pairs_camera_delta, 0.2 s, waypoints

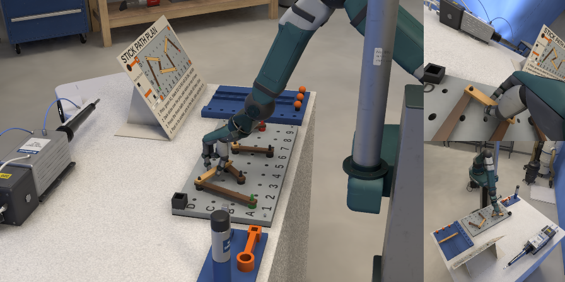R 5 75 1548, -8 93 37, -75 -30 59, 6, tips 15 32 125, 16 62 126, 7 45 63. Base. Camera 1774, -4 -87 -49

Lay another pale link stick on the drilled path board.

position x=+0 y=+0 z=+0 rotation rx=-0.1 ry=-0.1 rz=+0.0 grip=+4 thumb thumb_x=+0 thumb_y=-4 thumb_z=+0 index index_x=+0 index_y=+4 index_z=+0 middle middle_x=+0 middle_y=+0 middle_z=+0
